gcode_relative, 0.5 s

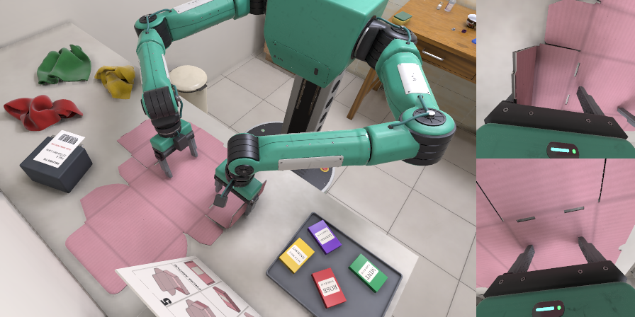R 672 -50 17, 1 25 -97, -100 2 0, 92. L 671 147 27, 0 -7 -100, 1 -100 7, 92. Base. Camera 1008 375 737, -51 -34 -79, -63 78 6

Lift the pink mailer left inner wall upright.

T1 G91 G1 X0.0 Y0.0 Z0.0 A0.0 B0.0 C0.0 S92.0
T2 G91 G1 X-0.2 Y-18.2 Z53.5 A-12.9 B-0.2 C-0.3 S92.0
